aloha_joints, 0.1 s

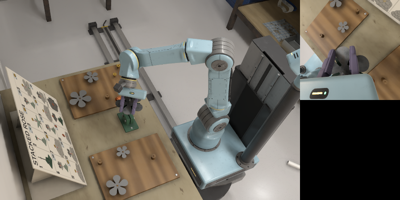R joints 1 7 -32 110 28 86 47, 475 -79 126, 40 60 -69, 81 -58 -3, 36. Torso joints 290. Camera 799 595 1166, -34 -52 -79, -90 41 11
[0.018, 0.129, -0.558, 1.925, 0.492, 1.506, 0.822, 0.49, 0.290]

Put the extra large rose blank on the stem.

[0.020, 0.131, -0.558, 1.925, 0.493, 1.511, 0.819, 0.36, 0.290]
